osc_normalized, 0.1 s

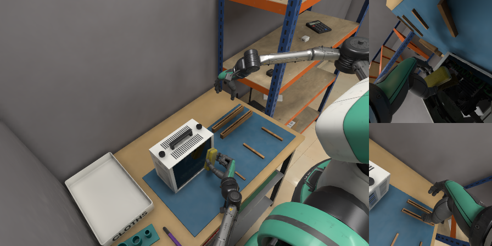R 559 -226 288, -1 0 -100, 100 -6 -2, 62, tips 15 8 124, 24 85 126, 7 85 125, -10 41 66, -22 39 59. L 452 -15 123, 100 -5 4, 4 95 32, 33, tips 15 -21 124, 24 -69 125, 6 -70 125, -10 -43 56, -22 -42 51. Base. Camera 66 414 957, 54 -43 -72, -69 -71 -10

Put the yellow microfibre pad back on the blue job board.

[0.000, 0.000, 0.000, 0.000, 0.000, 0.000, -0.29, 0.000, 0.000, 0.000, 0.000, 0.000, 0.000, 0.000, 0.000, 0.000, 0.000, 0.000, 0.000, 0.000, 0.000, 0.000, -0.039, -0.074, -0.024, -0.045, 0.164, 0.055, 0.61, 0.000, 0.000, 0.000, 0.000, 0.000, 0.000, 0.000, 0.000, 0.000, 0.000, 0.000, 0.000, 0.000, 0.000, 0.000, 0.000, 0.000, 0.000]
